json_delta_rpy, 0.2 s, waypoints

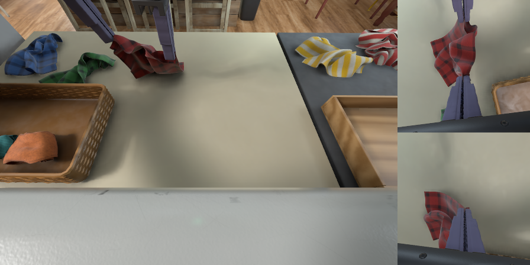R 493 69 912, 11 0 -99, -99 8 -11, 2. L 523 217 937, 8 -30 -95, -99 9 -11, 2. Base. Head 0 60. Camera 137 0 1144, 50 0 -87, 0 -100 0

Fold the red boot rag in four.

{"right": {"position": {"x": -6.0, "y": -16.9, "z": 25.6}, "rotation": {"roll": 0.0, "pitch": -1.5, "yaw": 1.0}, "grip": 0.00}, "left": {"position": {"x": -11.7, "y": -9.0, "z": 16.5}, "rotation": {"roll": 0.2, "pitch": -1.5, "yaw": 1.2}, "grip": 0.00}, "base": {"forward": -0.1, "left": 0.0, "turn_left": 0.0}}
